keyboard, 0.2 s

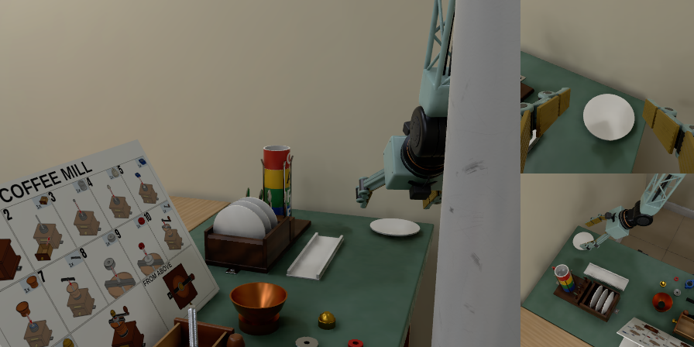R 292 369 1205, -1 59 81, 100 3 -1, 126. Base. Camera 454, 0 25 97, 100 1 0

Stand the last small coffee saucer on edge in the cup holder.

> d6 f13 w5 i1 l1
